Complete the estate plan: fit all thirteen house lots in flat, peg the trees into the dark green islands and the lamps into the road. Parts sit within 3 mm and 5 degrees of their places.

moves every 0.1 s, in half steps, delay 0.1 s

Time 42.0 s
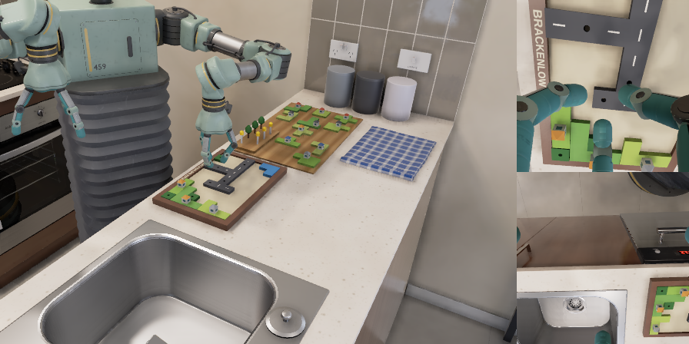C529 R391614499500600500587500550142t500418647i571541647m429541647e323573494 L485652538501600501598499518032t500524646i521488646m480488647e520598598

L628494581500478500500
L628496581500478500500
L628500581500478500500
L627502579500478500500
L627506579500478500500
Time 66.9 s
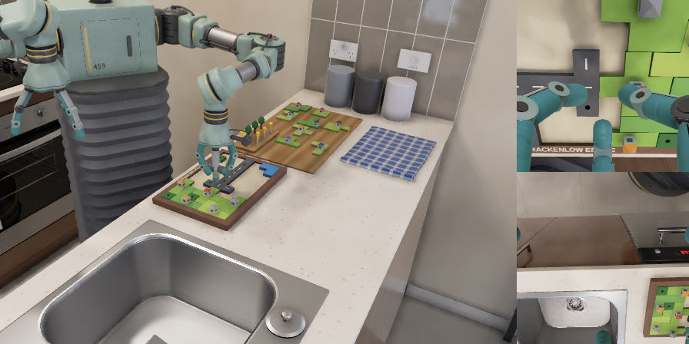C529 R390614498500600500587500550142t500418647i571541647m429541647e323574494 L485654525501600498507498400031t500524646i521488646m480488646e518590592

L579484634501482501500
L579488634501482501500
L577492632501482501500
L577494632501482501500
L577496632501482499500
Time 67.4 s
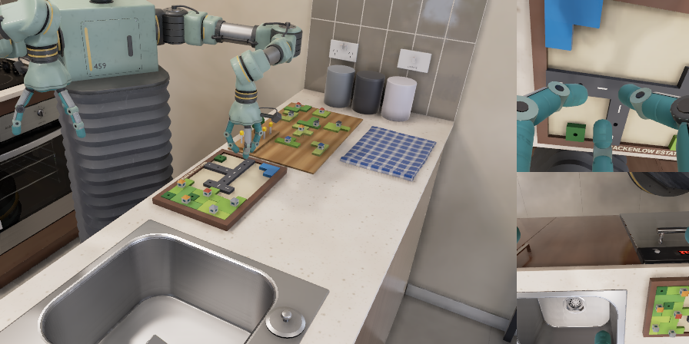C529 R391614499500600500587500550142t500418647i571541647m429541647e323574494 L503651554500600499521499402031t500524646i521488646m480488646e529588623

L577498632501482499500
L577500632501482499500
L576502634501482501500
L576504634501482501500
L576504631501482501500
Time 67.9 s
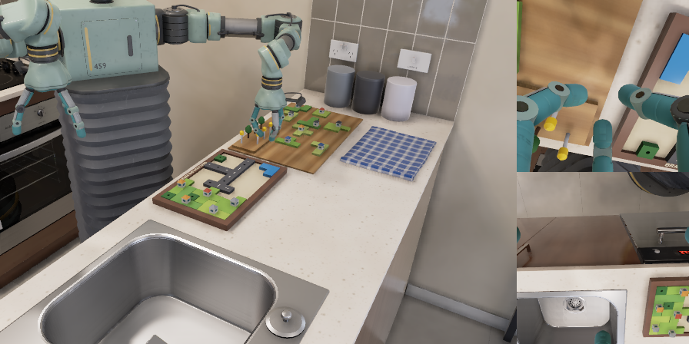C529 R391614499500600500587500550142t500418647i571541647m429541647e323574494 L521651583500600499534499406031t500524646i521488646m480488646e527588656

L576506631501482499500
L575508629501484499500
L571510622501484499500
L563512610503486500500
L554514594501488499500
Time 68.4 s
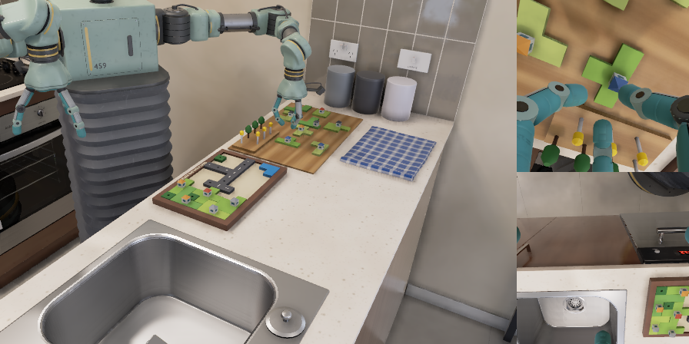C529 R391614499500600500587500550142t500418647i571541647m429541647e323574494 L536654608500600500545500411031t500524646i521488646m480488646e520587677

L545516578500490500500
L533520560500492500500
L521520541500494500500
L512514522501496499500
hold
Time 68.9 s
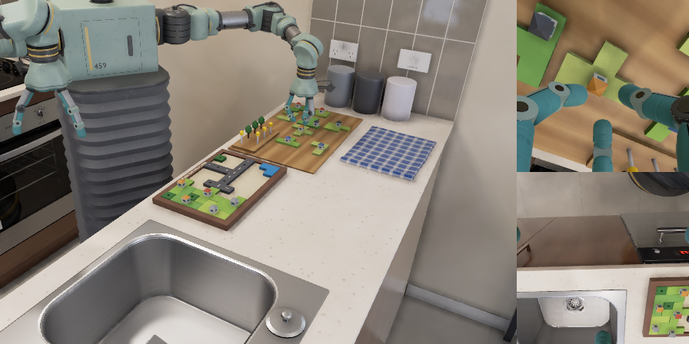C529 R391614499500600500587500550142t500418647i571541647m429541647e323574494 L547659625499600500552500415031t500524646i521488646m480488646e515587687

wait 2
L496496501
hold
L497502500e503506497
L497510500e505508493
L497520500e505508493
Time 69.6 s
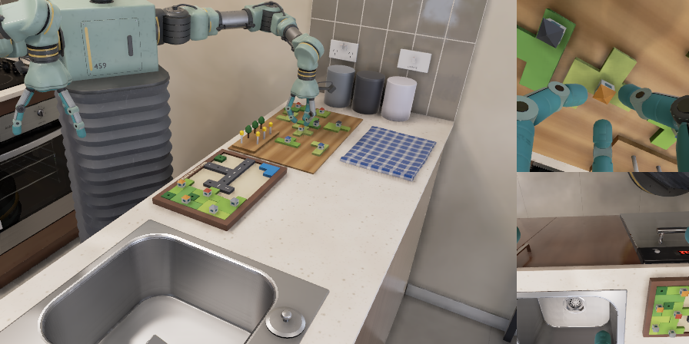C529 R391614499500600500587500550142t500418647i571541647m429541647e323574494 L547660626500600500553500415031t500524646i521488646m480488646e515587687

L499522501e505504493
L499522501t500495500i493504500m506504500e505502493
L497516500i492505500m508505500e503502494
L497508500t500495500i496502500m503502500
L497502500499500499500t500495500i496502500m504502500
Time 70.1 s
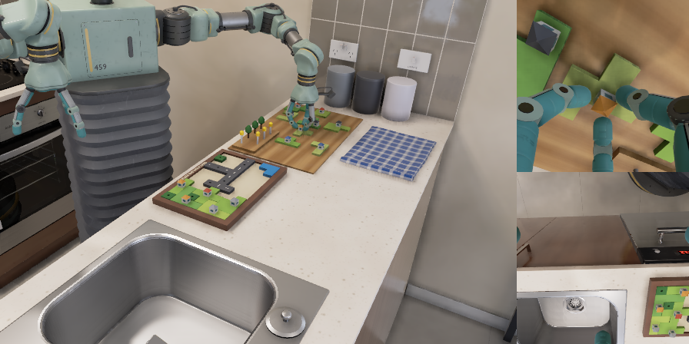C529 R391614499500600500587500550142t500418647i571541647m429541647e323574494 L547664626500600500553500415020t500520647i515491647m485491646e515588686

Lt500499499i498501499m501501499
Lt500497498i494503497m506504497
Lt500496498i494504497m507505497
hold
Li496502499
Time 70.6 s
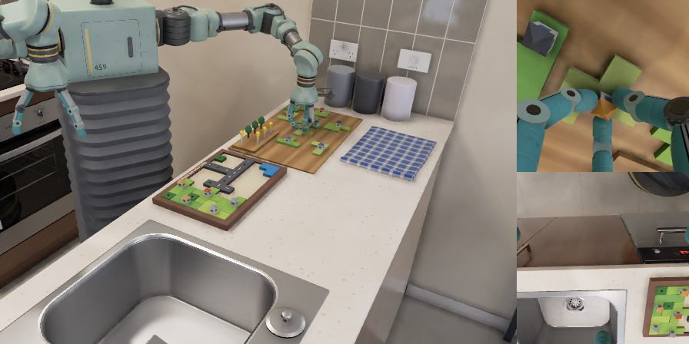C529 R391614499500600500587500550142t500418647i571541647m429541647e323574494 L547665625500600500553500415015t500518646i512494645m487492646e515588686

Lt500498499i499500500m503502499
hold
Lm503503498
L494496500t500497499i498500499
hold
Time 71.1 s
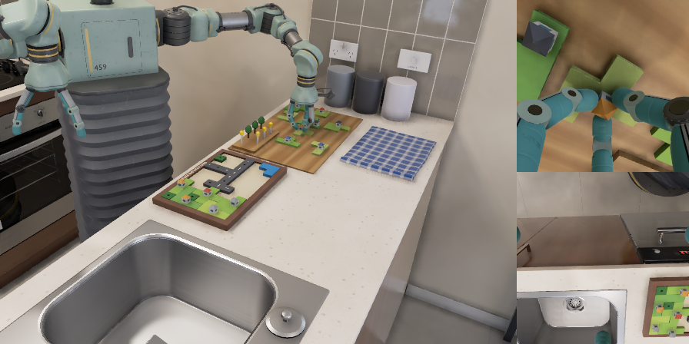C529 R391614499500600500587500550142t500418647i571541647m429541647e323574494 L547665625500600500553500415015t500518646i512494646m487492646e515588686

hold
L497496500
hold
hold
L497478500m503504498
L497458500500502500500
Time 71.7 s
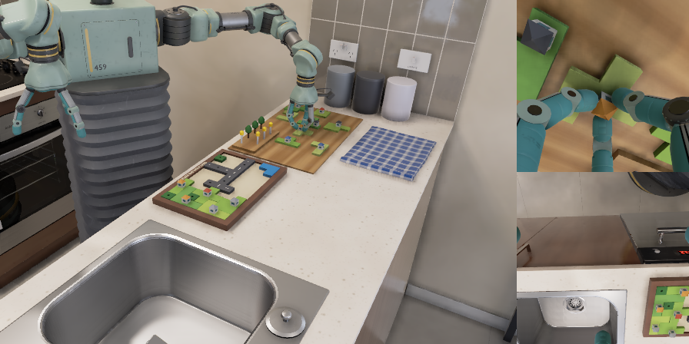C529 R391614499500600500587500550142t500418647i571541647m429541647e323574494 L547664625500600500553500415015t500518646i512493646m487492646e515588686

L496442498500504500500i498501499m503505498
L489442494500508500500
L478448479500520500500t500496498
L468456465500534500500m504504497
L456464446500552500500
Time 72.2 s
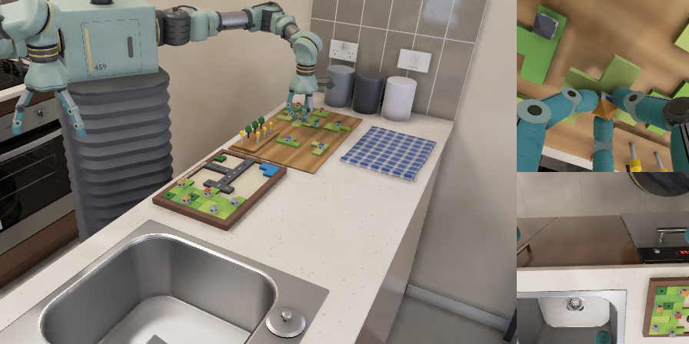C529 R391614499500600500587500550142t500418647i571541647m429541647e323574494 L544653622500600500543500410015t500518646i511493645m487493646e515587686

L445472434500562500500i497501499
L438478426500570500500
L437484425500572500500
L437486425500572500500m505505498
L437490425500572500500m505505497e533504432
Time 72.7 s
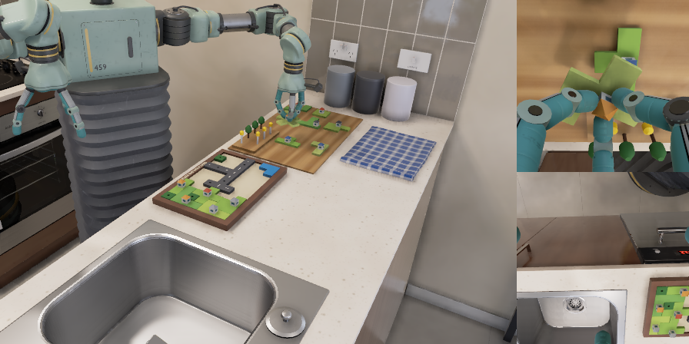C529 R391614499500600500587500550142t500418647i571541647m429541647e323574494 L532649606500600500493500400015t500517646i511493645m487493646e520588676

L436492423500572500500e535500425
L436492423500572500500e532498419
L436496423500574500500e531500415
L437496425499574501500e527500411
L438498424499572501500
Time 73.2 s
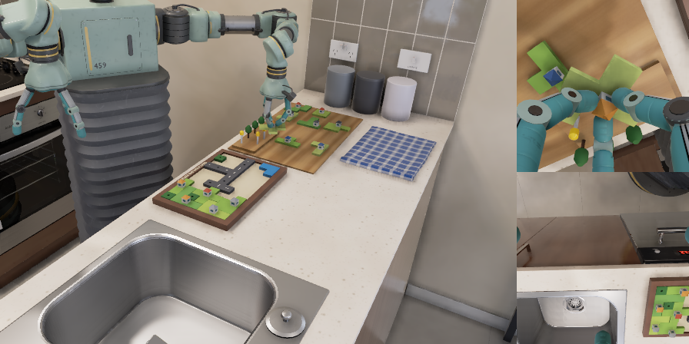C529 R391614499500600500587500550142t500418647i571541647m429541647e323574494 L518648589500600500440500420014t500518646i511493645m487493646e527588659

L438498424499572501500
L436498423500572500500
L437500425500572500500
L437502425500572500500
L437504425499572501500
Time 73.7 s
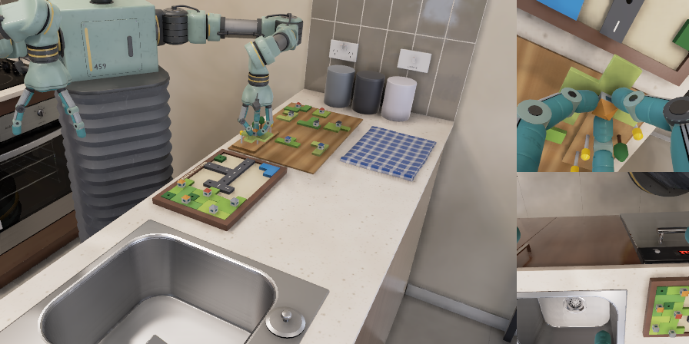C529 R391614499500600500587500550142t500418647i571541647m429541647e323574494 L506649574500600500409500458014t500518646i511493645m487493646e529588642

L437504425499572501500
L437504425500574500500t500495498i499501499
L437506425499574499500
L437508425499572499500
L437510425499572501500
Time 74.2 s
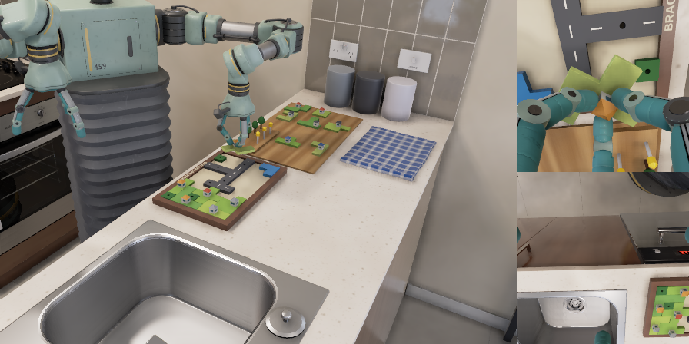C529 R391614499500600500587500550142t500418647i571541647m429541647e323574494 L491651555500600500402500519014t500517646i512494645m487493645e527587615

L437510425499572501500
L438512426499572501500
L441514429500570500500
L446516435500564500500
L452516441500556500500
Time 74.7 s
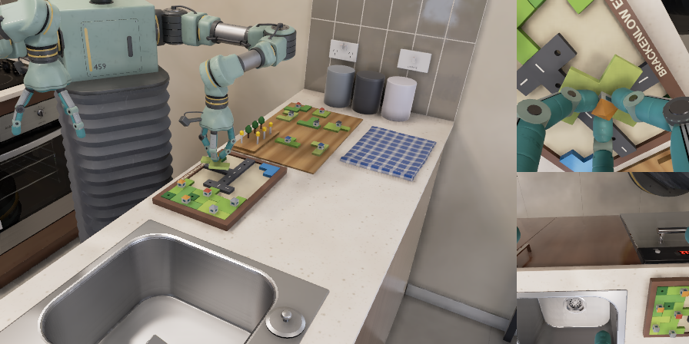C529 R391614498500600500587500550142t500418647i571541647m429541647e323574494 L477654539500600501426499567014t500517646i512494645m487493645e519586595

L460518453499546501500
L468520462497538500500
L478524476497528500500
L487522485499518499500
L493516495
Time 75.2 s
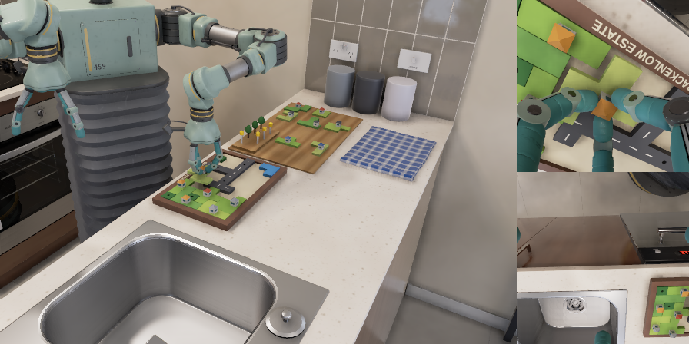C529 R390614498500600500587500550142t500418647i571541647m429541647e323574494 L471659531500600500447500585014t500517646i512493645m487493645e514588585

hold
hold
hold
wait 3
L503498503
hold
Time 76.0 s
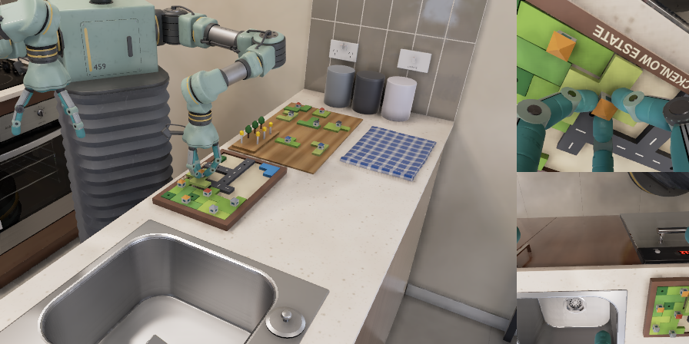C529 R390614498500600500587500550142t500418647i571541647m429541647e323574494 L470660530500600500448500585014t500517646i512493645m487493645e513588584

hold
hold
L501500504500500503500
L503502503500502503500
Li499501500m505506497
hold
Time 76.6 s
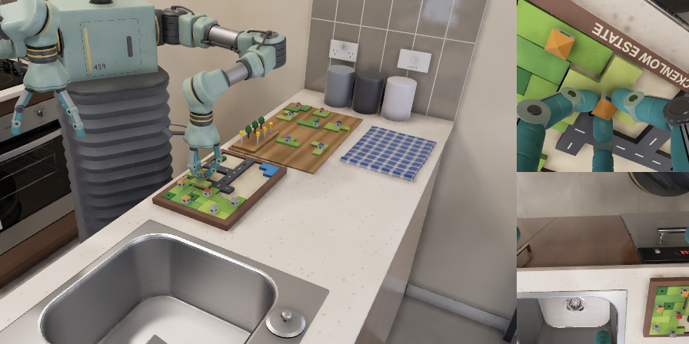C529 R390614498500600500587500550142t500418647i571541647m429541647e323574494 L471661530499600500448499585014t500517646i512494645m487493645e514589585

hold
L499498501499500501500
L497498503
L497500503
L500502503
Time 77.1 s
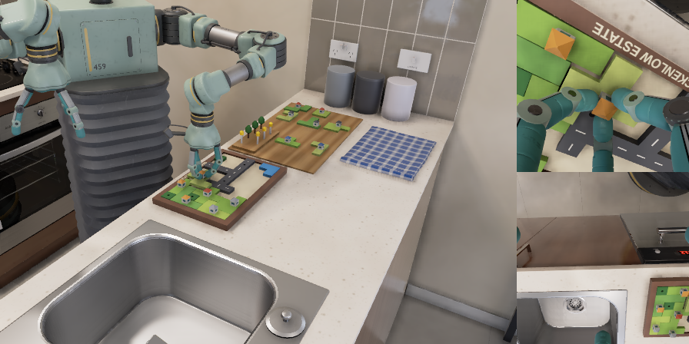C529 R390614498500600500587500550142t500418647i571541647m429541647e323574494 L471661530498600500448499586015t500518646i512494646m487493645e514589586

L500506503
L500508503
L500510503
L500510503
hold
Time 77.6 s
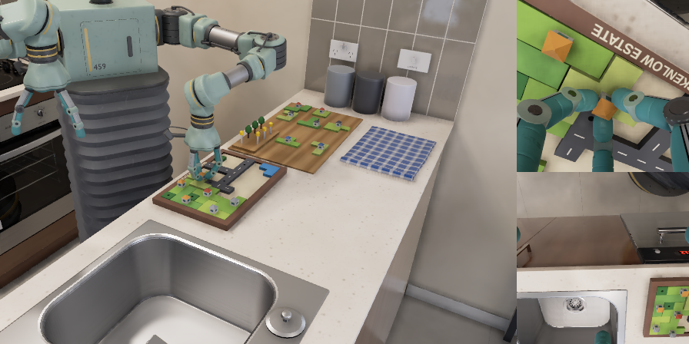C529 R390614498500600500587500550142t500418647i571541647m429541647e323574494 L471663530498600500448499586015t500518646i512494646m487493645e514591586

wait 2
Lt500497499m503504498
Lt500499500i499500500m501501500
Lt500501500i501500500m499500500
Lt500502500i502499500m498499500
Lt500503500i503498500m497499500
Lt500504500i504497500m496498500
Lt500504500i507496501m494496501
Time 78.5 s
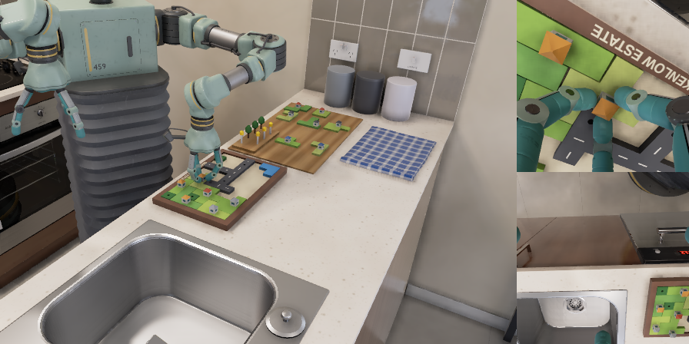C529 R391614498500600500587500550142t500418647i571541647m429541647e323574494 L471664530498600500448499586021t500521646i515492646m485491645e514591586

Lt500502500m493496501
Li504497500m493496501
Lm493496501
Li501499500
Lm496498501
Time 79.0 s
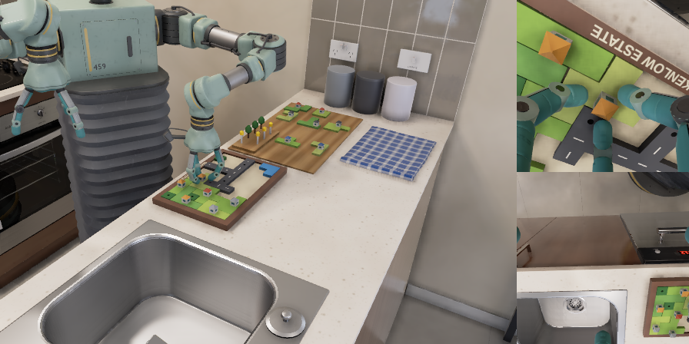C529 R390614498500600500587500550142t500418647i571541647m429541647e323574494 L471664530498600500448499586033t500524646i520488646m478487646e514591586

Lm497498502
Lm498499502
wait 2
L500482503
L501464504m499499501
L505452512501496501500m501500500
L511450527501492501500m502501499
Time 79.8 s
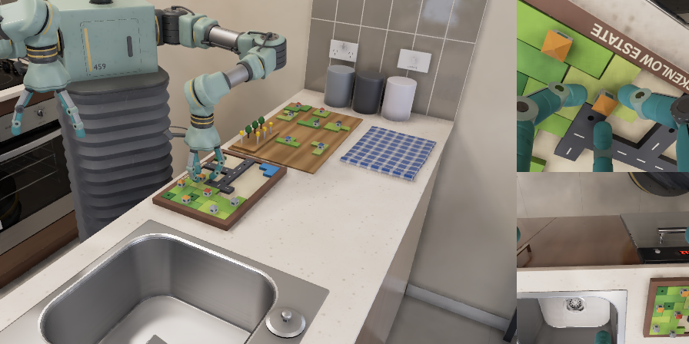C529 R391614498500600500587500550142t500418647i571541647m429541647e323574494 L471660531498600500448499586034t500524646i521488647m477486647e514588586

L526456555500484500500m502502499
L539464581500478500500
L552472604500470500500m501501500
L558478617500464500500
L562482625500462500500
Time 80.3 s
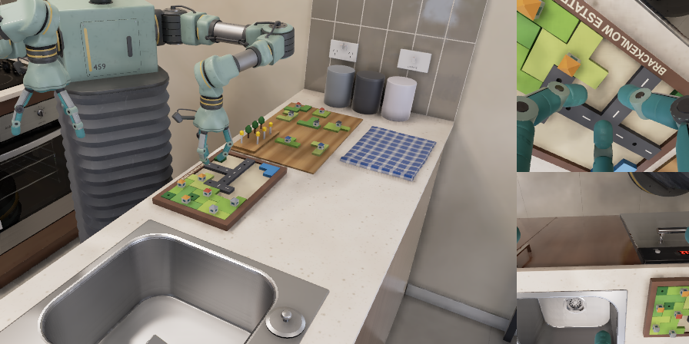C529 R390614498500600500587500550142t500418647i571541647m429541647e323574494 L478652545498600500436499577032t500524646i521488647m479488647e523584604

L561486626501462501500
L561490626503462500500
L561492626503462500500
L561494626501462499500
L561494626501462499500
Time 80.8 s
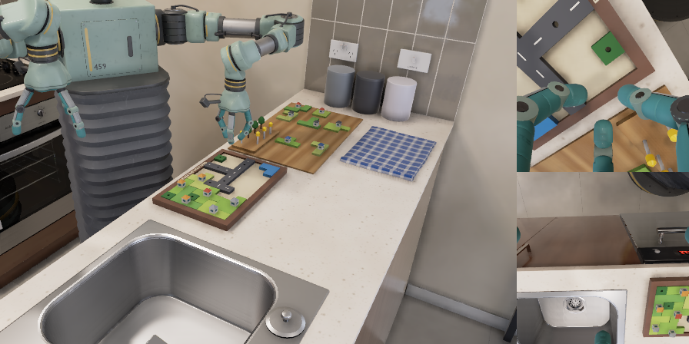C529 R391614499500600500587500550142t500418647i571541647m429541647e323574494 L493650573498600499416498555032t500524646i521488647m479488647e529584637

L561496626501462499500
L561496626501462499500
L561498626501462499500
L562498625501462499500
L561500626501464499500
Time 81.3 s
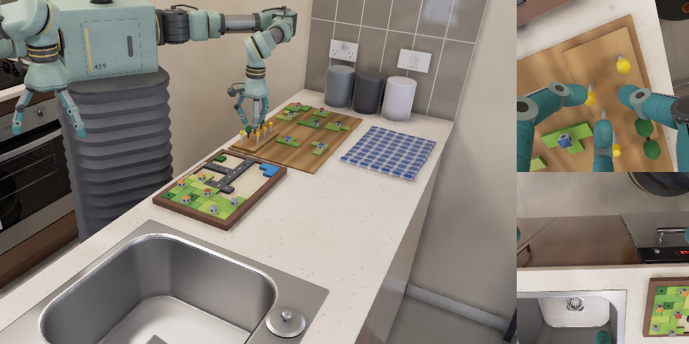C529 R391614499500600500587500550142t500418647i571541647m429541647e323574494 L507650600498600499404499528032t500524646i521488647m479488647e522587673

L561500626501464499500
L561502626501462499500
L559502624501462499500e422514601
L559504624501462499500
L559506624501462499500
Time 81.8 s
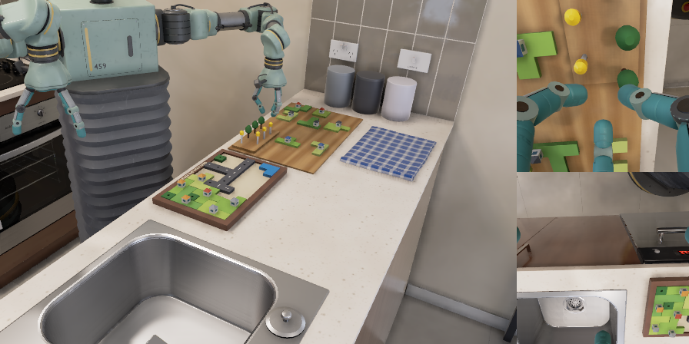C529 R391614499500600500587500550142t500418647i571541647m429541647e323574494 L520650625499600499400499502032t500524646i521488647m479488647e508590695

L561506626501462499500e432504562
L561508626501462499500e440504550
L559508624501462499500e446506541
L558510620501464499500
L554512613501466499500
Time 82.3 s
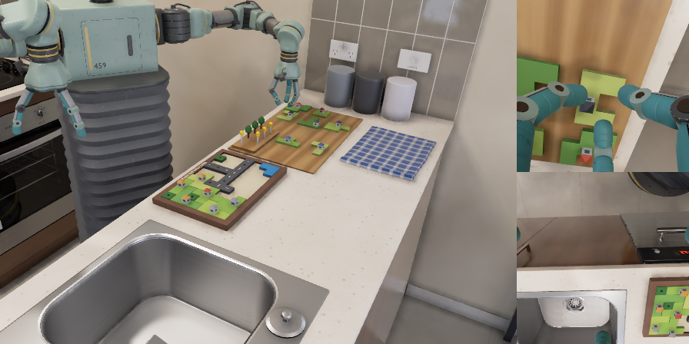C529 R391614499500600500587500550142t500418647i571541647m429541647e323573494 L534653652499600499404499473032t500524646i521488647m479488647e493591710

L549514604501470499500
L541514590501474499500e487504509
L535516574501478499500e491512505
L524518554501482499500
L517514539501488499500
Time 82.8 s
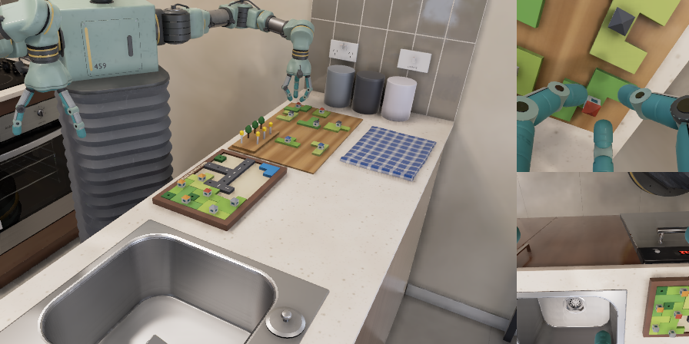C529 R391615499500600500587500550142t500418647i571541647m429541647e323574494 L546657676499600500413499451032t500524646i521488647m479488647e487592714

L509512522
hold
hold
hold
hold
hold
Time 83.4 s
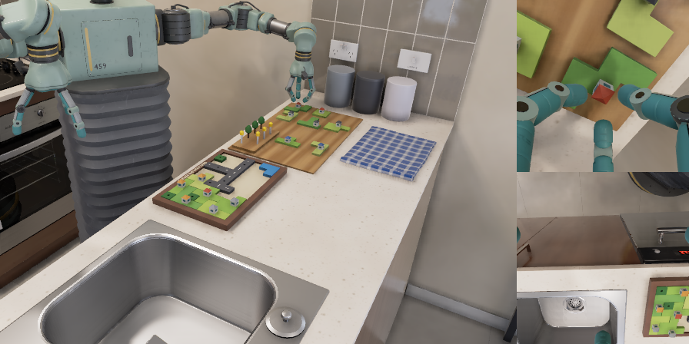C529 R391614499500600500587500550142t500418647i571541647m429541647e323574494 L548659679500600500415500448032t500524646i521488647m479488647e487593714

L494496500
L493496498499498499500
hold
hold
hold
L500506500
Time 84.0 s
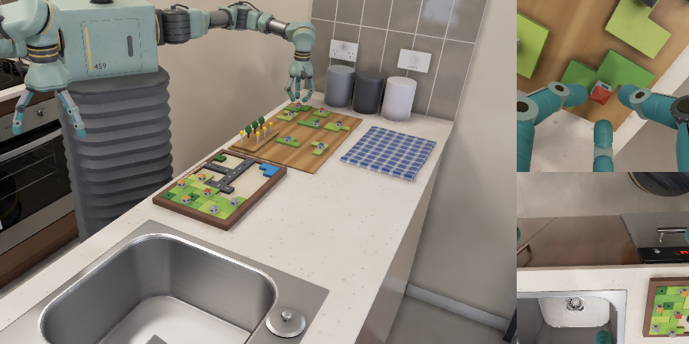C529 R391614499500600500587500550142t500418647i571541647m429541647e323574494 L548659679500600500415500447032t500524646i521488647m479488647e487593714

L501516501500502500500
L501524501
L500524500t500496500i497502500m504502500
L499518501i496502500m505502500
L499512501t500496500i496503500m505502500
